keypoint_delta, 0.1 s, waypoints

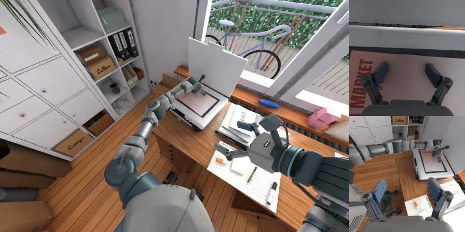R 166 334 158, -47 58 67, 76 -12 64, 96. L 211 686 711, 41 80 44, 73 0 -68, 94. Base. Camera 814, 0 82 57, 100 0 0

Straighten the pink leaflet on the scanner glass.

R500500501 L502504502494500513493500498 B500500500
